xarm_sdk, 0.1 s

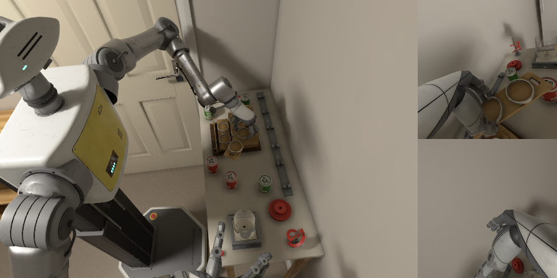R 476 -256 1266, 54 84 1, 78 -49 -38, 104, tips 9 -10 133, 25 112 135, 7 113 135, -11 113 131. L 526 281 983, 1 -5 -100, -86 51 -4, 52, tips 12 -9 134, 26 -77 135, 7 -77 136, -11 -47 60. Base. Camera 464 -420 1894, -8 60 -80, 99 0 -11
right.set_servo_cartesian([476.3, -255.7, 1266.1, -88.9, -67.4, -33.6])
right.set_gripper_position(850)
right.move_thumb(8.8, -9.9, 133.1)
right.move_index(24.9, 112.2, 134.9)
right.move_middle(6.5, 112.7, 135.3)
right.move_ring(-11.4, 113.1, 131.3)
left.set_servo_cartesian([526.1, 281.4, 983.3, -177.8, -2.1, -121.0])
left.set_gripper_position(425)
left.move_thumb(11.7, -8.5, 134.1)
left.move_index(26.2, -76.5, 135.5)
left.move_middle(7.1, -76.7, 135.7)
left.move_ring(-10.7, -46.8, 60.4)
base.move(0.0, 0.0, 0.0)

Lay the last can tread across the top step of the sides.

right.set_servo_cartesian([476.0, -255.8, 1266.2, -88.8, -67.3, -33.7])
left.set_servo_cartesian([534.2, 324.0, 990.4, -177.5, -2.3, -111.5])
left.set_gripper_position(303)
left.move_thumb(13.7, -40.1, 129.2)
left.move_index(23.8, -62.9, 132.2)
left.move_middle(5.7, -59.9, 130.3)
left.move_ring(-10.7, -46.1, 60.8)
base.move(0.0, -0.1, 0.0)
